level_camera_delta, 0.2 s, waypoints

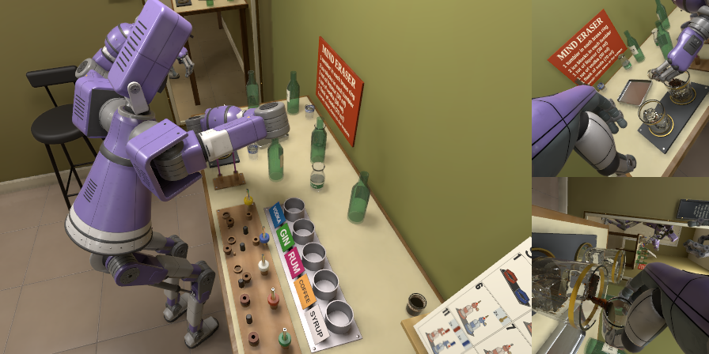R -191 813 1173, 71 50 49, -57 -1 82, 33, tips 15 21 124, 21 71 126, 4 69 126, -13 61 122. L -379 685 1357, 0 100 0, -99 0 13, 40, tips 15 -19 125, 24 -74 125, 6 -75 125, -10 -40 66. Base. Camera 956, -3 69 73, 100 4 0

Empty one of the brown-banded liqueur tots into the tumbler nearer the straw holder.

R497499498507500488485t503533489i499478494m501488496r500500500 L500500500500500500501t499500500i500500500m500500500r500500500
